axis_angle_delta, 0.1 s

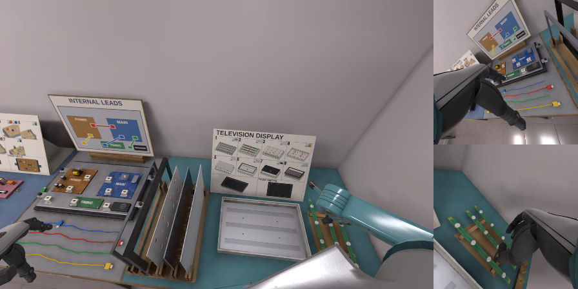R 189 -501 120, 0 0 -100, -28 -96 0, 16, tips 17 25 106, 17 69 108, 6 44 75. L 375 347 246, 0 0 -100, -100 0 0, 96, tips 15 12 123, 21 -106 124, 4 -106 125. Base. Head -20 45. Camera 96 -28 751, 67 -25 -70, -35 -94 0

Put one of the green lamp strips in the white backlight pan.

right position: -0.1 0.0 0.0; rotation: -0.10 0.84 -0.53 0.1; gripper: 1.6; thumb: 0.1 0.0 0.0; index: 0.0 0.0 0.0; middle: 0.0 0.0 0.0
left position: 0.0 0.0 0.0
base: 0.0 0.0 0.0
